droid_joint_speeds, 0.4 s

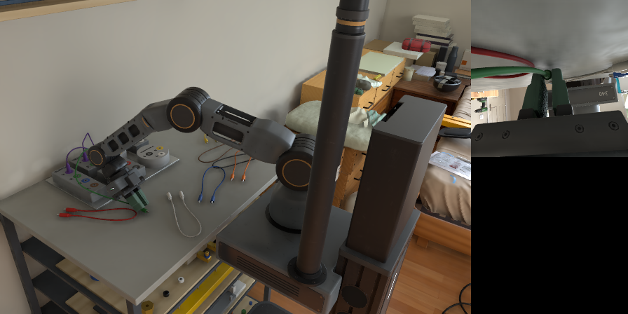R joints -17 67 63 8 91 8, 491 161 26, -67 -7 -74, 12 -99 -1, 10. Torso joints 518. Base. Camera -283 806 772, 48 -72 -50, -82 -58 4

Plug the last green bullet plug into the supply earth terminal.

[-0.04, -0.38, 0.11, -0.18, -0.31, 0.18, 1.00, 0.000, 0.000, 0.000, 0.000]
